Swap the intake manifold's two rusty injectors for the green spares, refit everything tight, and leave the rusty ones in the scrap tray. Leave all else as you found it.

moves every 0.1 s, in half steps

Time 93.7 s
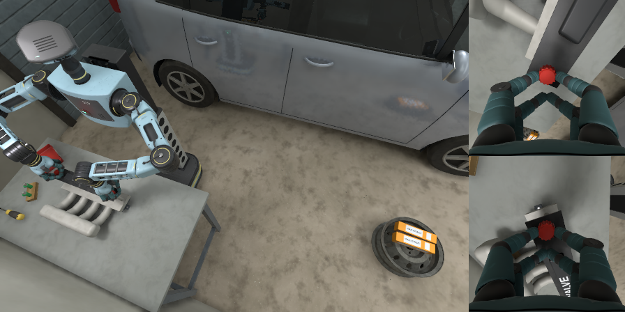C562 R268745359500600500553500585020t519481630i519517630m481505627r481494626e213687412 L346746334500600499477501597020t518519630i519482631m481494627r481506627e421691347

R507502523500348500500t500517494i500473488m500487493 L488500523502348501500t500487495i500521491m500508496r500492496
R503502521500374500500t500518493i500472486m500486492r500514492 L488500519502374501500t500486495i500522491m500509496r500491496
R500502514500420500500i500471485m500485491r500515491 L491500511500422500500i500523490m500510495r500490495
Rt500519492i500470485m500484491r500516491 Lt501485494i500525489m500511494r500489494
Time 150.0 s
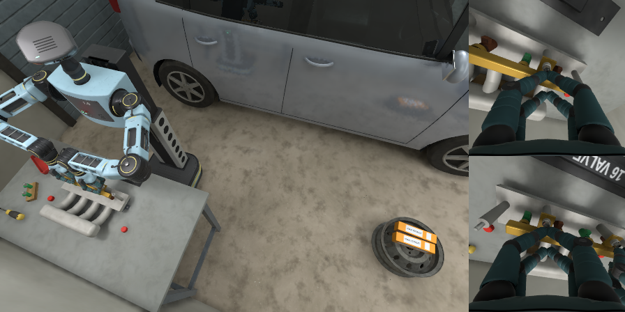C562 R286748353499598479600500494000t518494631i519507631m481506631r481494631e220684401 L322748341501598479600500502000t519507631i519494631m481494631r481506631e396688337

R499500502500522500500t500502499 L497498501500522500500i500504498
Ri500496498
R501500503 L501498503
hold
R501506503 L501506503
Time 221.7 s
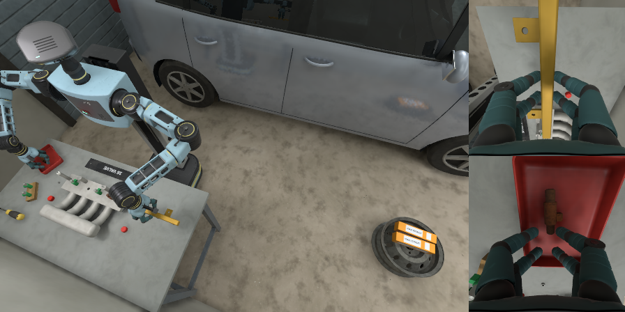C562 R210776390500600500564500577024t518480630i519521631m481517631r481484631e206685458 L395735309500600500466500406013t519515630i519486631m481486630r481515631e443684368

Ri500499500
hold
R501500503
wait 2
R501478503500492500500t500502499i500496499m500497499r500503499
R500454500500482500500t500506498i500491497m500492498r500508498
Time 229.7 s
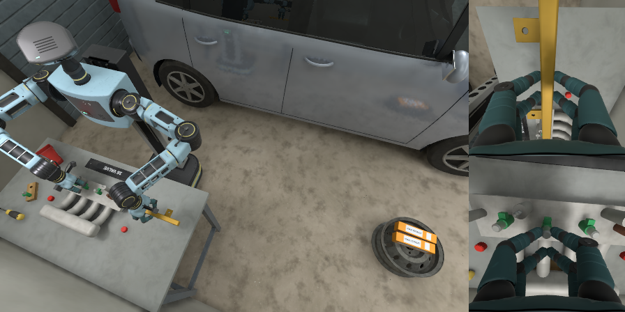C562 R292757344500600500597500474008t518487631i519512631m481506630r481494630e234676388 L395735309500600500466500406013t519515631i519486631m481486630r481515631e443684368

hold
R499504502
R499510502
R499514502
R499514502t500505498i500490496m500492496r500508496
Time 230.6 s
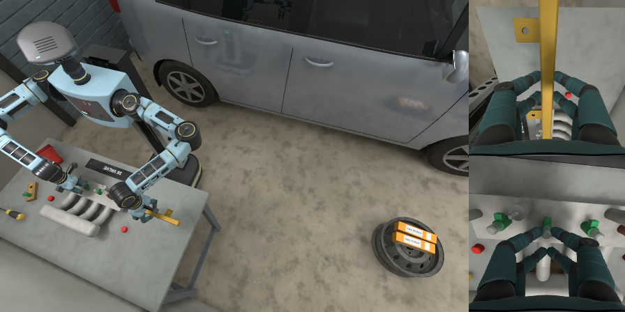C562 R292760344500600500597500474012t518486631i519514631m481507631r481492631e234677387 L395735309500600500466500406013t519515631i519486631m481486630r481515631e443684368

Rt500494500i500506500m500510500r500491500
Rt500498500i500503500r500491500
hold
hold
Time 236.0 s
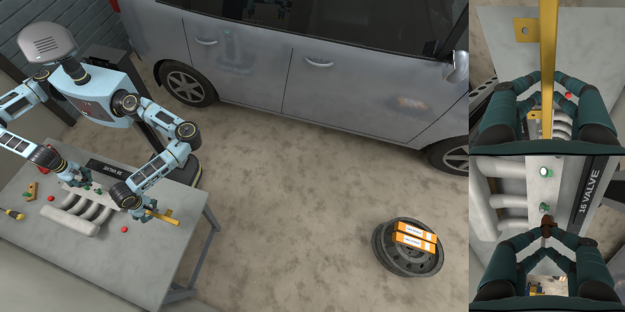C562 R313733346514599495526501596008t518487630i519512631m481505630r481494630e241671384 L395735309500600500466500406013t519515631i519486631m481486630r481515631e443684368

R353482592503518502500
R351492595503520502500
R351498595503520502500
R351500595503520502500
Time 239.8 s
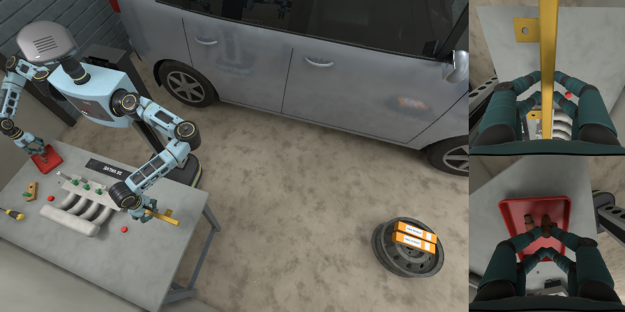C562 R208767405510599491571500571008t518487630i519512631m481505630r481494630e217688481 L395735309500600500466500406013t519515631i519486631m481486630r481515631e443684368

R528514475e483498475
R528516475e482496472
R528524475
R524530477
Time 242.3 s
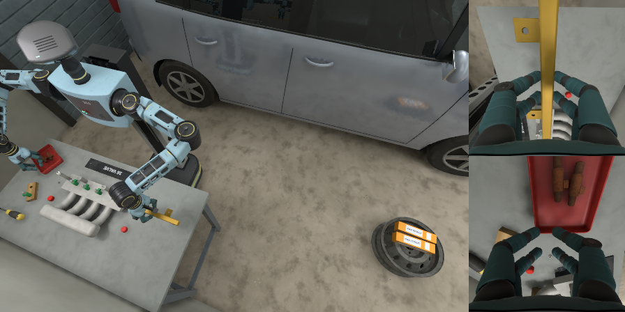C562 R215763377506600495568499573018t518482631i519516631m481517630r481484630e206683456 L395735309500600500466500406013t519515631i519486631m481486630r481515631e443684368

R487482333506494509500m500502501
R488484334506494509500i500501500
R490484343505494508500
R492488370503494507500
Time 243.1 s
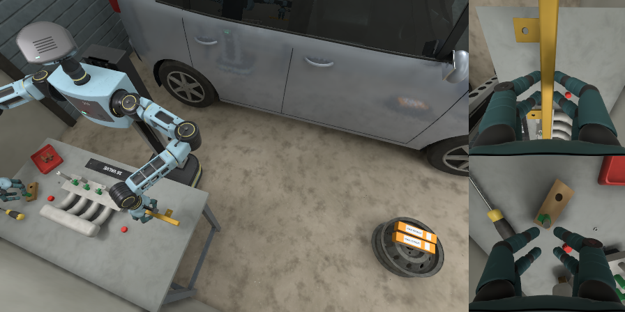C562 R213759340501600501565499576019t518482631i519518631m481518631r481483631e212681413 L395735308500600500466500406013t519515631i519486631m481486630r481515631e443683368

hold
hold
hold
hold
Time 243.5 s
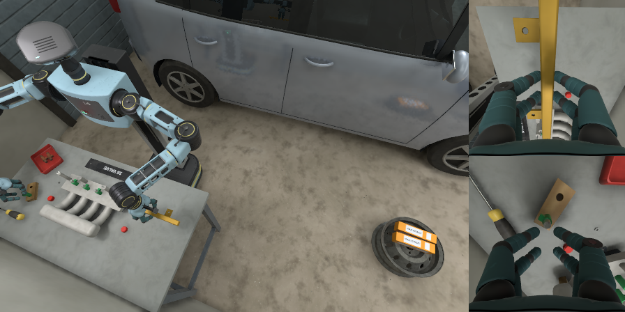C562 R213760340501600500565500576019t518482631i519518631m481518631r481483631e212681413 L395735309500600500466500406013t519515631i519486631m481486630r481515631e443684368

hold
R499498506
hold
hold
hold
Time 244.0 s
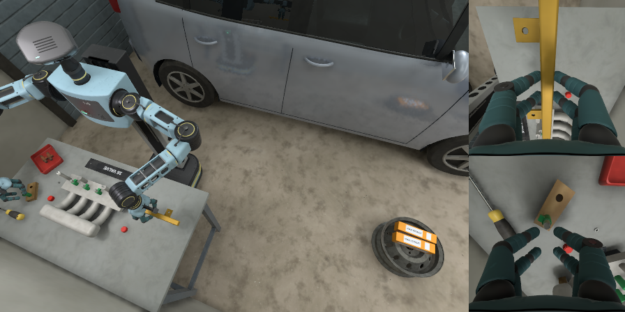C562 R212760340500600500565500576019t518482631i519518631m481518631r481483631e212681413 L395735309500600500466500406013t519515631i519486631m481486630r481515631e443684368

R501514503
R500530504
R500540504
R498540503499498502500t500505500i500495500m500495500r500504500
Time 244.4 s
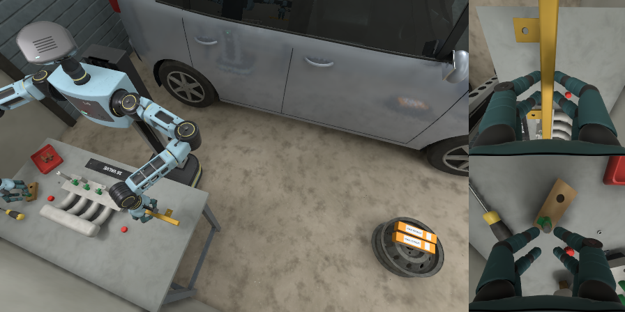C562 R212764340501600500565499576019t518482631i519518631m481518631r481483631e212683413 L395735309500600500466500406013t519515631i519486631m481486630r481515631e443684368

R498528503
R499514502t500505500m500495500
Rt500505500i500495500m500495500r500504500
Rt501500500i500501500m500495500r500504500
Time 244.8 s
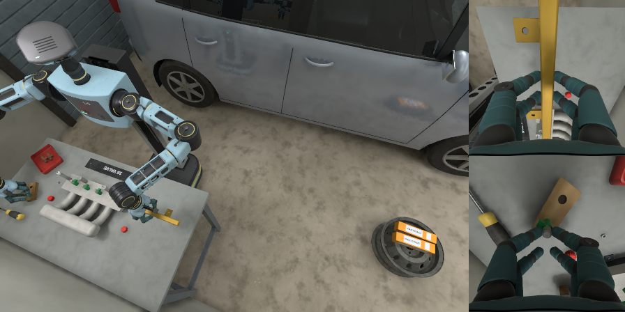C562 R212767340500600500564500577010t518487631i519514631m481512631r481488631e213684412 L395735309500600500466500406013t519515631i519486631m481486630r481515631e443683368

Rt500499500i500501500m500495500
Rm500495500r500504501
Ri500499500m500495500r500504501
Rm500496500r500505500
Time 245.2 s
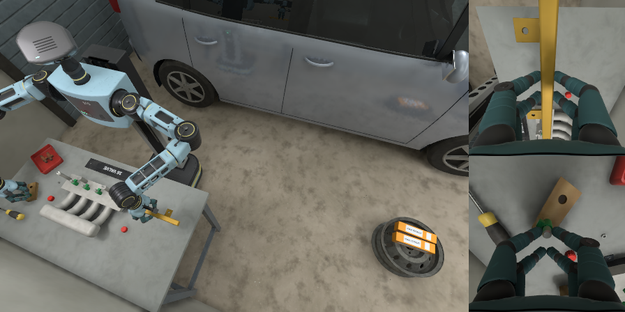C562 R212767340500600500564500577012t518486631i519515631m481506631r481492632e213684412 L395735309500600500466500406013t519515631i519486631m481486630r481515631e443684368

Rt500502499i500497499m500498499r500502499
Rt500506498i500492497m500493497r500507497
Rt500509497i500487495m500489494r500511494
Rt500509496i500486494m500487493r500513493
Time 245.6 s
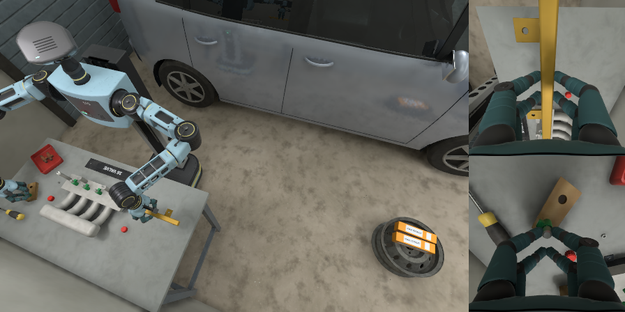C562 R212767340500600500564500577008t518488631i519513631m481505631r481493631e213684412 L395735309500600500466500406013t519515631i519486631m481486630r481515631e443684368

Rt500508497m500488494r500512494
hold
hold
R501476503
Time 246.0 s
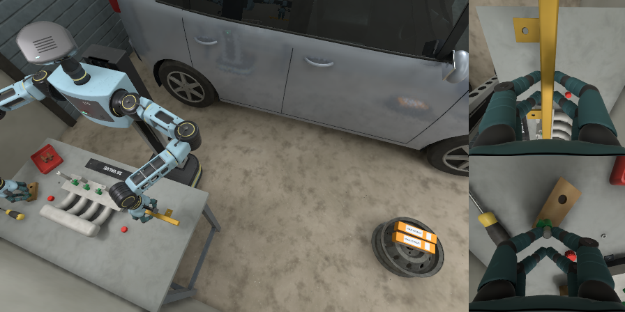C562 R212767340500600500564500577008t518488631i519513631m481505630r481493631e213684412 L395735309500600500466500406013t519515631i519486631m481486630r481515631e443684368

R502450504
R512410503500490500500
R527382503500474500500
R555380499500444500500e499450509
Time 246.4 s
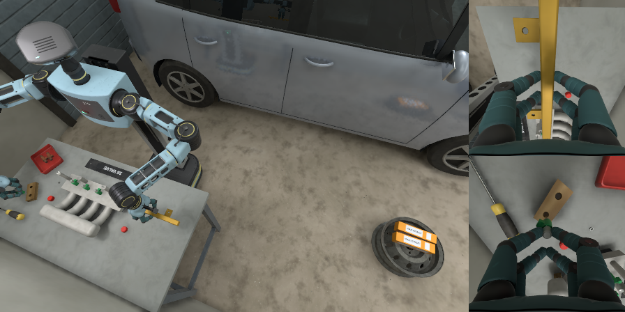C562 R215752340500600500557501582008t518488631i519513631m481505630r481493631e211680415 L395735309500600500466500406013t519515631i519486631m481486630r481515631e443683368

R585398497500416500500
R610434494500392500500
R626464494503378499500
R631486495503370499500
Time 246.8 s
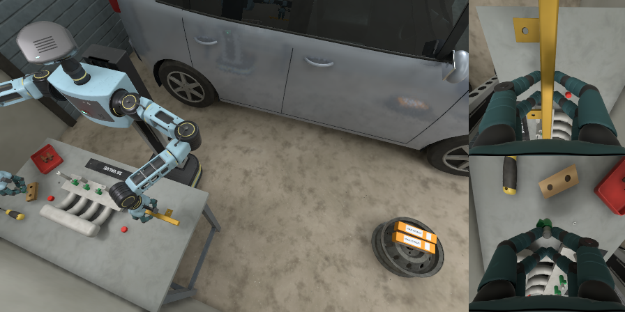C562 R233742339499600500499500600008t518488631i519513631m481505630r481493631e212674413 L395735309500600500466500406013t519515631i519486631m481486630r481515631e443684368

R634494494501368498500e527490453
R635498495501366498500
R635498495501368498500
R635498495500368500500
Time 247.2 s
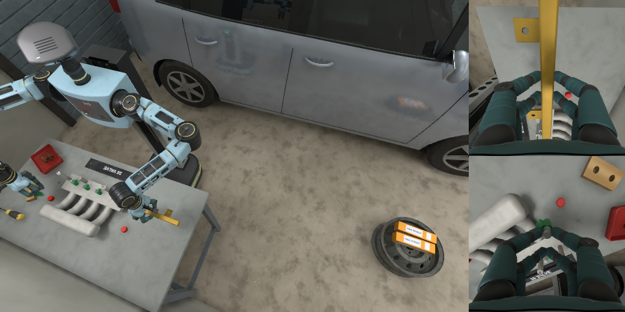C562 R256741338499600500429499571008t518488631i519513631m481505630r481493631e218673405 L395735309500600500466500406013t519515631i519486631m481486630r481515631e443684368

R634498494498368499500
R634500494499366497500
R633500496499368497500
R631500495499368497500
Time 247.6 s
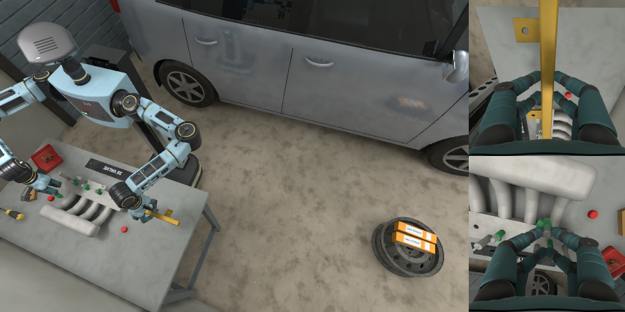C562 R278741337499600500400499501008t518488631i519513631m481505630r481493631e226673394 L395735309500600500466500406013t519515631i519486631m481486630r481515631e443684368

R633498496499368497500e576506435
R634498494500368500500e584504437
R632498493500368500500e592506440
R631502495498366499500e592514447
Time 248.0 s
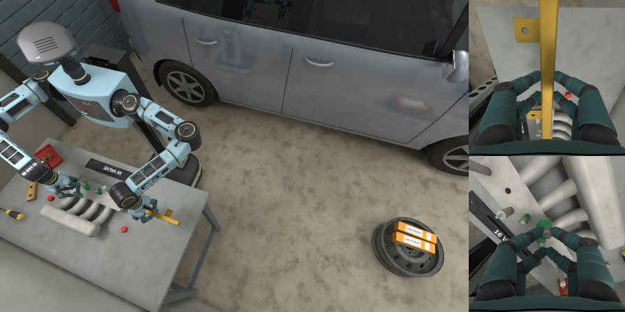C562 R301741336499600500428499431008t518488631i519513631m481505630r481493631e240674384 L395735309500600500466500406013t519515631i519486631m481486630r481515631e443684368

R625510496499368497500e595516454
R614530496499370497500
R596548497499378497500
R569558499498402499500
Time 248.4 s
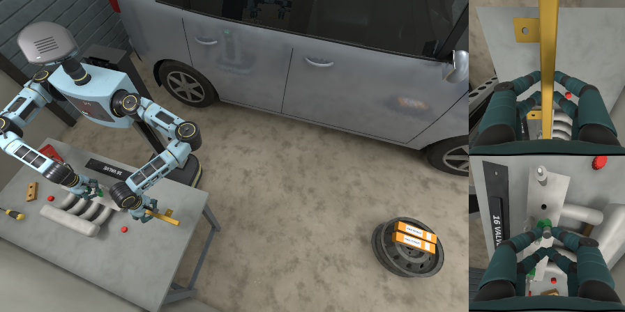C562 R320747335499600501493500400008t518488631i519513631m481505630r481493631e256678377 L395735309500600500466500406013t519515631i519486631m481486630r481515631e443684368

R542556501498428499500
R518540502498458499500
R505520503
hold
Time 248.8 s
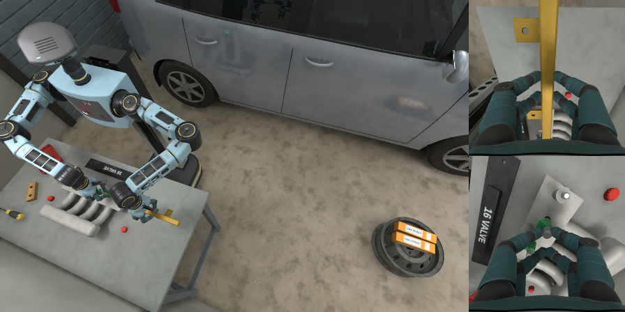C562 R324753335500600500518500402008t518488631i519513631m481505630r481493631e261682376 L395735309500600500466500406013t519515631i519486631m481486630r481515631e443684368

hold
hold
R499504502
R499510502
R501514503
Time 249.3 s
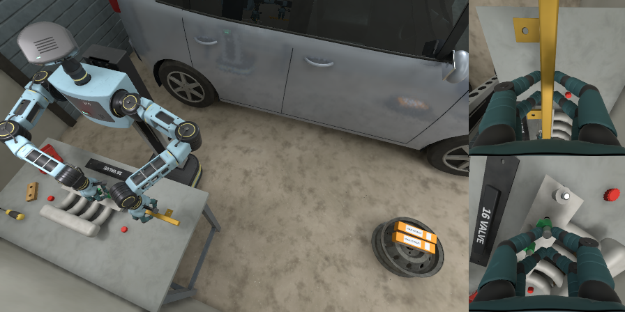C562 R324754335500600500518500402008t518488631i519513631m481505630r481493631e261683376 L395735309500600500466500406013t519515631i519486631m481486630r481515631e443684368

R500516504
R500514504
R498512503
Lt500477489r500464477
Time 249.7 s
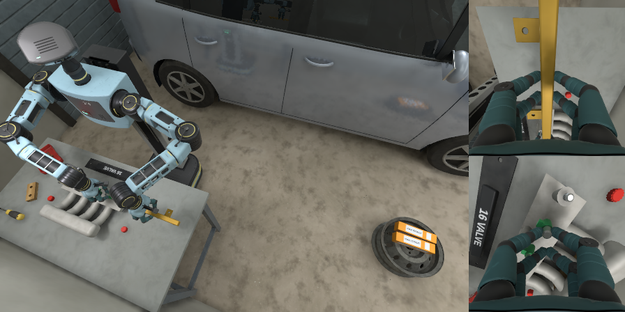C562 R324757335500600500518500402008t518488631i519513631m481505630r481493631e262684376 L395735309500600500466500406013t519515631i519486631m481486630r481515631e443684368

hold
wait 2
R498504503
R498510503
R498514503
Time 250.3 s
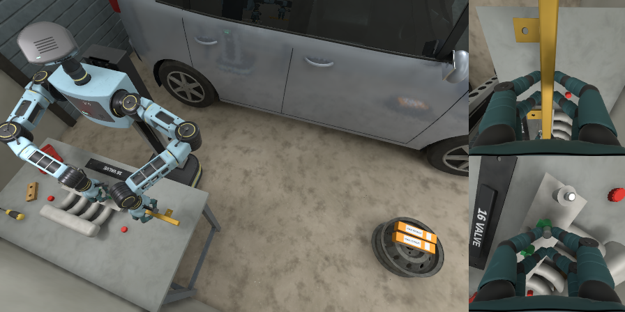C562 R324758335500600500518500402008t518488631i519513631m481505630r481493631e262685376 L395735309500600500466500406013t518515631i519486631m481486630r481515631e443684368

R498514503t500506498i500490496m500491496r500509496
Rt500502500i500497499m500497499r500503499
Rt500499500i500501500m500501500r500499500
Rt500497500i500503500m500503500r500497500
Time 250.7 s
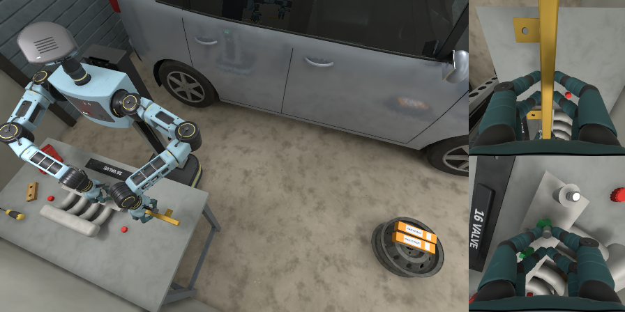C562 R324760335500600500518500402010t518487631i519514631m481506631r481492631e262686376 L395735309500600500466500406013t518515631i519486631m481486630r481515631e443684368

Rt500495500i500505500m500505500r500495500
Rt500494500i500506500m500511500r500491500
R499500502t500497500i500503500
Ri500501500
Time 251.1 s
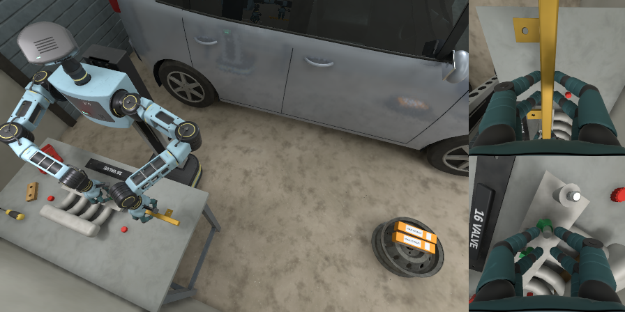C562 R324760335500600500518500402021t518482631i519519631m481514631r481485631e262686376 L395735309500600500466500406013t518515631i519486631m481486630r481515631e443684368

Ri500499500
R500498504
Rm500501500r500499500
hold
hold
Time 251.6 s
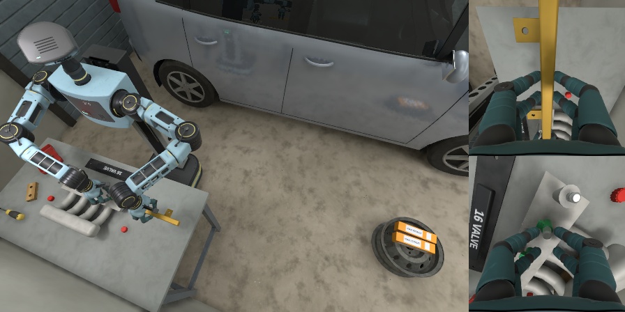C562 R324760335500600500518500402020t518482631i519518631m481518631r481482631e262686376 L395735309500600500466500406013t518515631i519486631m481486630r481515631e443684368

R495480504500510500500t500497500i500503500m500504500r500496500 L479496511
R489458507500520500500 L456496522
R470428517500542500500 L417496538
R446412530498562499500 L384494553
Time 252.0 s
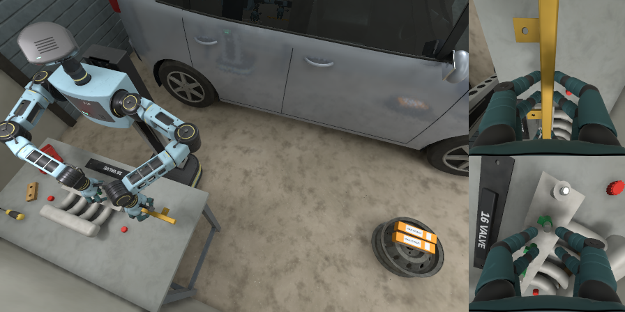C562 R323754335500600500507500400025t518479631i519521631m481521631r481479631e259683376 L389735311500600500466500406013t518515631i519486631m481486630r481515631e442685366

R414418547500580500500 L360494561e450516440
R386436561501592498500 L348496565e431516429
R368460571503598499500 L344496567e422514425
R359478574503598499500 L344496567
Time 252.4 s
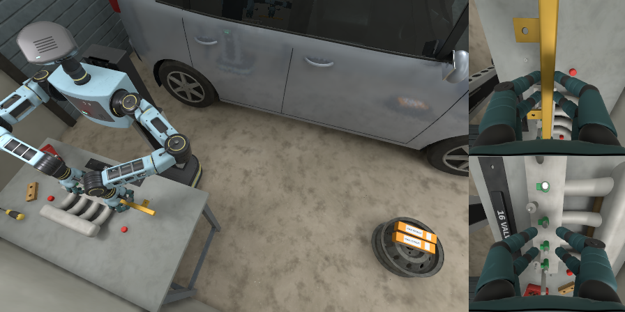C562 R306743343501600499459499409026t518479631i519521631m481522631r481478631e241675383 L364735320500600500466500406013t518515631i519486631m481486630r481515631e432687355

R357488578502598501500 L346496569
R356492579502596501500 L349496568
R356492579502596501500 L348496570
R356492579503598499500e407496633 L346496569
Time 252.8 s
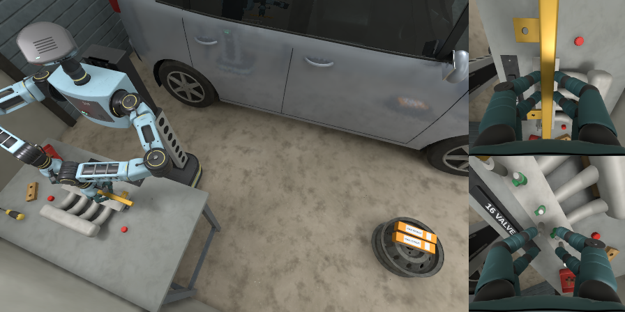C562 R282741355501600499417500444026t518479631i519521631m481522631r481478631e221673401 L339735331500600500466500406013t518515631i519486631m481486630r481515631e413690342

R353492580503598499500e420502643 L346500569
R356492579502598501500e435506648 L350508566
R359492577502594501500 L363528560
R367494572502590501500 L383550551
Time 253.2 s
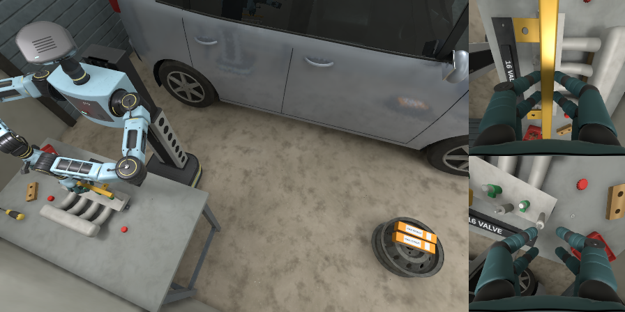C562 R257740367501600499400501497026t518479631i519521631m481522631r481478631e208674426 L313737341501600500466500406013t518515631i519486631m481486630r481515631e389692337

R392494560503574502500 L418560536
R422496545503556502500 L453556522
R457496527503532502500 L482538510
R482498514502516501500
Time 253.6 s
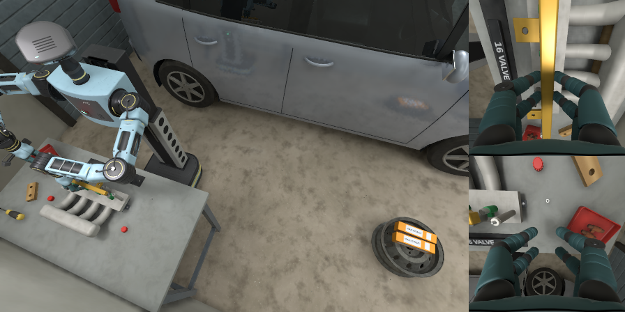C562 R241739375501600499405501532026t518479631i519521631m481522631r481478631e205678442 L301746346501600500466500406013t518515631i519486631m481486630r481515631e378696338

hold
L502500501
hold
hold
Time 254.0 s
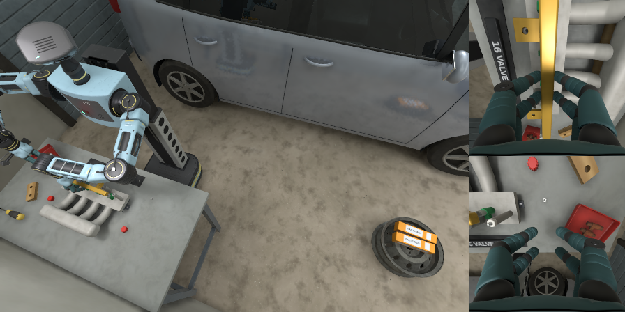C562 R241739376501600500406501535026t518479631i519521631m481522631r481478631e205678443 L301747345500600500466500406013t518515631i519486631m481486630r481515631e378697338

R502498501
hold
R504496498 L507496500
hold
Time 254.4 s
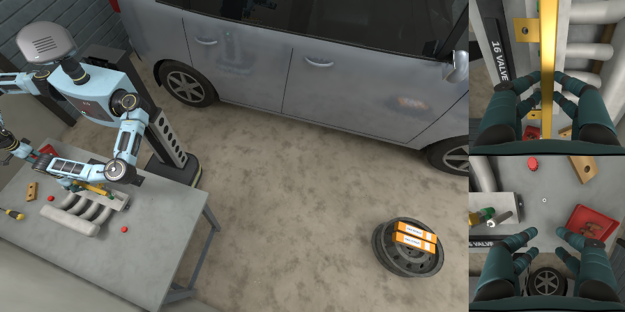C562 R241739375501600500406501535026t518479631i519521631m481522631r481478631e205678443 L302747345500600500466500406013t518515631i519486631m481486630r481515631e378697338

hold
R504498500
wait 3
L503502502
L503508502500498500500
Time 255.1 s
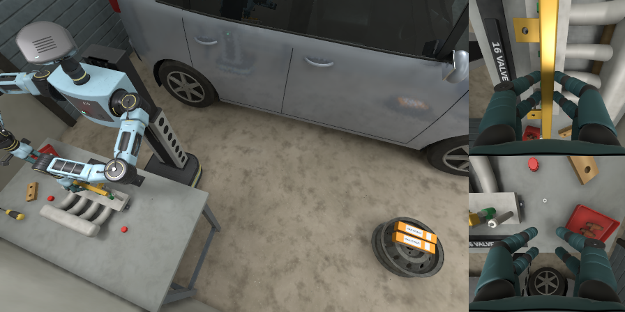C562 R241739375501600500406501535026t518479631i519521631m481522631r481478631e205678443 L302747345500600500466500406013t518515631i519486631m481486630r481515631e378697338

L503514502
L503516502
L503516502
L502512501
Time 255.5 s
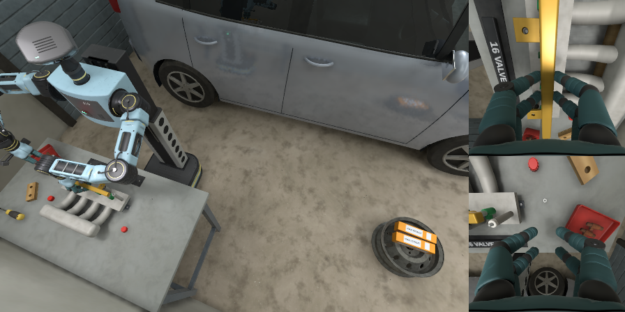C562 R241739375501600500406501535026t518479631i519521631m481522631r481478631e205678443 L302750345500600500466500406013t518515631i519486631m481486630r481515631e378698338

hold
L503502502
L503498502
hold
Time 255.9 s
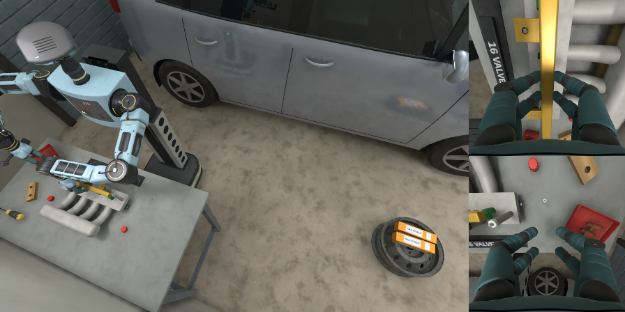C562 R241739375501600500406501535026t518479631i519521631m481522631r481478631e205678443 L302752345500600500466500406013t518515631i519486631m481486630r481515631e378699338

hold
L502504501
L503510502
L503514502
L503514502
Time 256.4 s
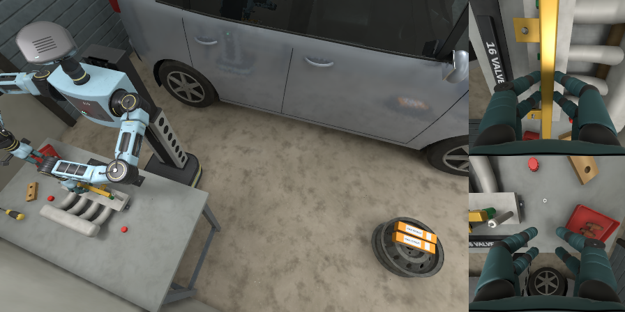C562 R241739375501600500406501535026t518479631i519521631m481522631r481478631e205678443 L302754345500600500466500406013t518515631i519486631m481486630r481515631e378699338

hold
L502504501
hold
hold
L503502502t500482493i500529483m500529483r500471485
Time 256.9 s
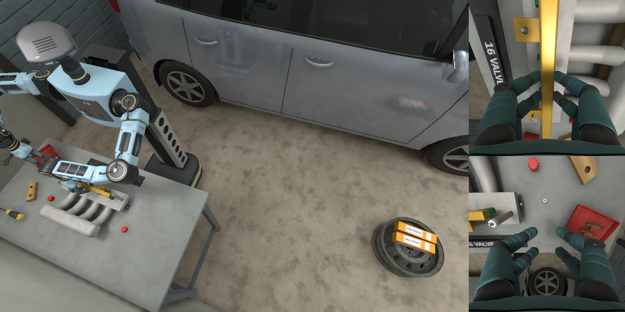C562 R241739375501600500406501535026t518479631i519521631m481522631r481478631e205678443 L302755345500600500466500406014t518516631i519486631m481486630r481516631e378700339

Lt500494498i500511496m500511496r500490496
Lt500501500i500499500m500499500r500501500
Lt500503500i500497500m500497500r500503500
Lt500504500i500495500m500495500r500504500
Lt500505500i500493500m500493500r500506500
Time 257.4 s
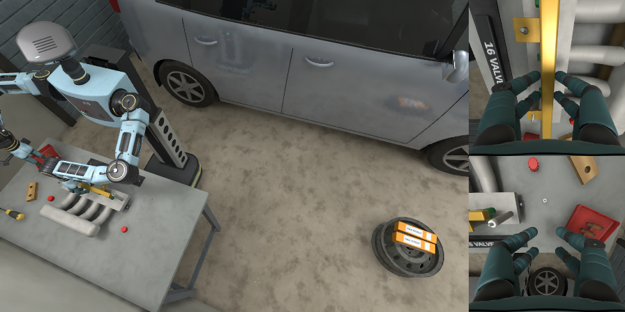C562 R241739375501600500406501535026t518479631i519521631m481522631r481478631e205678443 L302755345500600500466500406022t518520631i519482631m481482631r481520631e378700339

Lm500495500r500504500
Lr500502500
Li500499500
L503494499
L503488499500502500500t500505500i500494500m500494500r500506500
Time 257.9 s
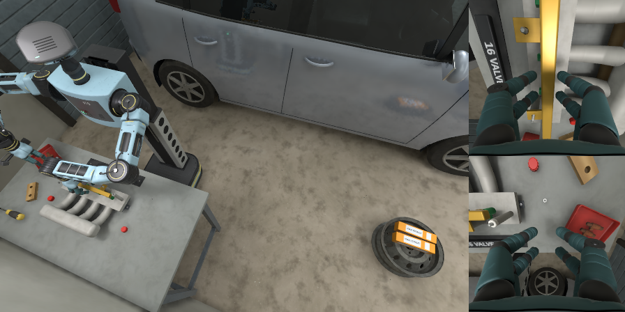C562 R241739375501600500406501535026t518479631i519521631m481522631r481478631e205678443 L302755345500600500466500406029t518523631i519477631m481478631r481523631e378700339

L505472503498512499500t500517500i500483500m500482500r500517500
L508456505497526501500
L514450511497556501500m500488500r500512500
L523454517494586501500
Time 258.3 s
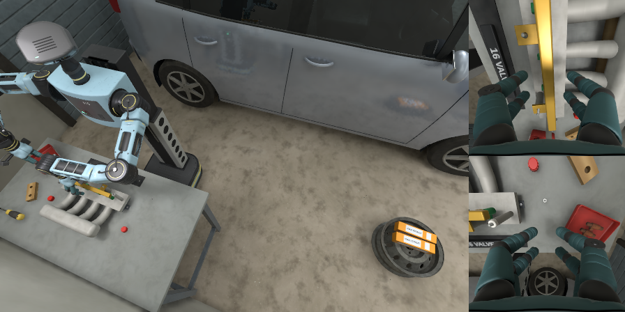C562 R241739375501600500406501535026t518479631i519521631m481522631r481478631e205678443 L303749346500600499454499411060t518539631i519463631m481462631r481537631e379697338

L528470520493610500500
L530484524492622497500
L532494525493628496500i500499500
L532498525492630495500
